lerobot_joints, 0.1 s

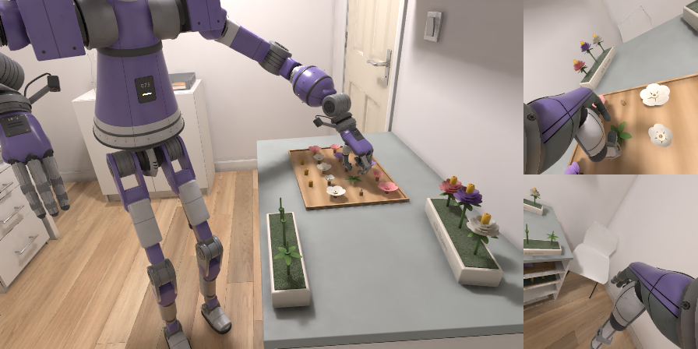R joints 1 96 -2 136 49 -53 63, 379 -302 273, 0 0 -100, 100 0 0, 96, tips 15 -12 123, 21 106 124, 4 106 125, -13 107 122. L joints 19 61 -23 77 67 -30 -6, 433 467 43, 0 0 -100, -100 5 0, 12, tips 18 -28 107, 18 -66 108, 6 -43 74, -10 -40 66. Torso joints 507. Base. Camera 994 -301 542, -72 52 -47, 61 79 -6
{"right_j1.pos": 1.3, "right_j2.pos": 96.0, "right_j3.pos": -1.7, "right_j4.pos": 136.2, "right_j5.pos": 49.3, "right_j6.pos": -53.5, "right_j7.pos": 62.9, "right_grip.pos": 100, "right_thumb_x.pos": 14.9, "right_thumb_y.pos": -12.0, "right_thumb_z.pos": 123.1, "right_index_x.pos": 21.1, "right_index_y.pos": 105.6, "right_index_z.pos": 124.2, "right_middle_x.pos": 3.9, "right_middle_y.pos": 106.3, "right_middle_z.pos": 125.3, "right_ring_x.pos": -12.5, "right_ring_y.pos": 106.7, "right_ring_z.pos": 121.6, "left_j1.pos": 18.5, "left_j2.pos": 60.8, "left_j3.pos": -23.2, "left_j4.pos": 77.3, "left_j5.pos": 67.3, "left_j6.pos": -30.4, "left_j7.pos": -5.8, "left_grip.pos": 12, "left_thumb_x.pos": 17.7, "left_thumb_y.pos": -28.0, "left_thumb_z.pos": 106.5, "left_index_x.pos": 17.7, "left_index_y.pos": -66.0, "left_index_z.pos": 108.2, "left_middle_x.pos": 6.2, "left_middle_y.pos": -43.2, "left_middle_z.pos": 74.4, "left_ring_x.pos": -9.9, "left_ring_y.pos": -40.3, "left_ring_z.pos": 65.7, "t1.pos": 507.4, "forward.pos": 0.0, "left.pos": 0.0, "turn_left.pos": 0.0}

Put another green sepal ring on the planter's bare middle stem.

{"right_j1.pos": 1.3, "right_j2.pos": 96.0, "right_j3.pos": -1.7, "right_j4.pos": 136.2, "right_j5.pos": 49.3, "right_j6.pos": -53.5, "right_j7.pos": 62.9, "right_grip.pos": 100, "right_thumb_x.pos": 14.9, "right_thumb_y.pos": -12.0, "right_thumb_z.pos": 123.1, "right_index_x.pos": 21.1, "right_index_y.pos": 105.6, "right_index_z.pos": 124.2, "right_middle_x.pos": 3.9, "right_middle_y.pos": 106.3, "right_middle_z.pos": 125.3, "right_ring_x.pos": -12.6, "right_ring_y.pos": 106.7, "right_ring_z.pos": 121.6, "left_j1.pos": 19.0, "left_j2.pos": 60.1, "left_j3.pos": -23.6, "left_j4.pos": 76.1, "left_j5.pos": 67.7, "left_j6.pos": -30.1, "left_j7.pos": -6.9, "left_grip.pos": 12, "left_thumb_x.pos": 17.7, "left_thumb_y.pos": -27.0, "left_thumb_z.pos": 106.5, "left_index_x.pos": 17.7, "left_index_y.pos": -66.0, "left_index_z.pos": 108.1, "left_middle_x.pos": 6.2, "left_middle_y.pos": -43.2, "left_middle_z.pos": 73.8, "left_ring_x.pos": -9.9, "left_ring_y.pos": -40.3, "left_ring_z.pos": 65.8, "t1.pos": 507.4, "forward.pos": 0.0, "left.pos": 0.0, "turn_left.pos": 0.0}
